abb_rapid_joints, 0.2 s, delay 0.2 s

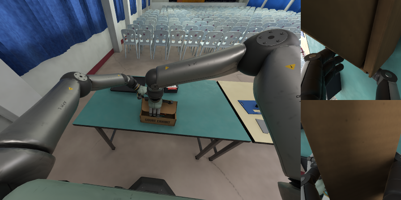R joints 112 4 -116 100 -65 -6 6, 567 19 130, 40 -1 -92, -92 2 -40, 96, tips 0 -59 145, 23 54 147, 0 55 147, -23 55 147. L joints 90 18 -132 50 -8 53 71, 706 57 51, -1 -71 -71, 2 71 -71, 28, tips 0 24 145, 23 -22 147, 0 -22 147, -23 -22 147. Torso joints 662. Base. Head 6 46. Camera 136 9 630, 69 7 -72, 10 -99 0
T_ROB_R: MoveAbsJ [112.2,3.7,-116.5,99.7,-64.6,-5.7,6.4], vmax, fine, tool0;
T_ROB_R: g_MoveTo 96.3;
T_ROB_R: Set_thumb [0.0,-58.8,144.5];
T_ROB_R: Set_index [23.0,54.4,146.5];
T_ROB_R: Set_middle [0.0,55.1,147.0];
T_ROB_R: Set_ring [-23.0,55.1,146.8];
T_ROB_L: MoveAbsJ [90.1,17.6,-131.9,50.2,-7.5,52.6,71.3], vmax, fine, tool0;
T_ROB_L: g_MoveTo 27.8;
T_ROB_L: Set_thumb [0.0,23.7,144.7];
T_ROB_L: Set_index [23.0,-21.6,146.7];
T_ROB_L: Set_middle [0.0,-21.8,146.7];
T_ROB_L: Set_ring [-23.0,-22.0,146.8];
Set_torso [662.5];
Set_base [0.0,0.0,0.0];
Set_head [5.8,45.6];

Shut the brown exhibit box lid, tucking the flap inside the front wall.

T_ROB_R: MoveAbsJ [112.9,3.5,-115.8,100.8,-65.7,-5.9,8.2], vmax, fine, tool0;
T_ROB_R: g_MoveTo 126.1;
T_ROB_R: Set_thumb [0.0,-72.0,145.2];
T_ROB_R: Set_index [23.0,74.5,146.1];
T_ROB_R: Set_middle [0.0,75.5,145.7];
T_ROB_R: Set_ring [-23.0,73.4,146.1];
T_ROB_L: MoveAbsJ [90.2,17.7,-131.9,50.5,-7.5,52.4,71.2], vmax, fine, tool0;
T_ROB_L: Set_thumb [0.0,24.4,144.6];
T_ROB_L: Set_index [23.0,-22.6,145.7];
T_ROB_L: Set_middle [0.0,-21.4,147.0];
T_ROB_L: Set_ring [-23.0,-22.1,146.8];
Set_head [5.6,45.7];
